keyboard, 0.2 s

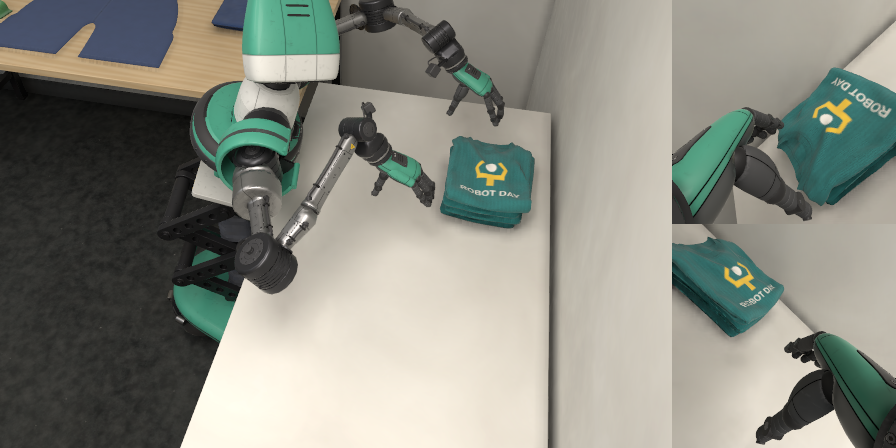R 149 1098 1048, 0 100 0, 100 0 -7, 96, tips 15 -12 123, 21 106 124, 4 106 125, -12 107 122, -28 101 104. L 345 1091 1309, 6 100 -6, -92 8 39, 96, tips 15 12 123, 22 -106 124, 4 -106 125, -13 -107 122, -27 -101 104. Base. Camera 1268, 0 75 66, 100 0 0

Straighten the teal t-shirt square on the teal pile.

L> a22 w28 q1
